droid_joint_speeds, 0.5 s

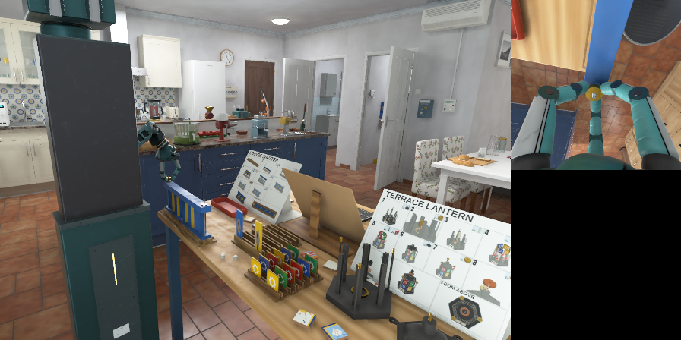R joints 50 22 84 -34 -85 -122, 328 -390 175, 0 0 -100, 37 93 0, 20, tips 0 -21 152, 15 8 150, -14 8 152. Torso joints 837. Base. Camera -1031 191 589, 74 -62 -25, -64 -77 2

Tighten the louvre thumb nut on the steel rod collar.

[0.01, 0.39, -0.68, -0.09, -0.82, 1.46, 0.97, 0.000, 0.000, 0.000, 0.000, 0.000, 0.000, 0.000, 0.000, 0.000, 0.000, 0.000, 0.000, 0.000]
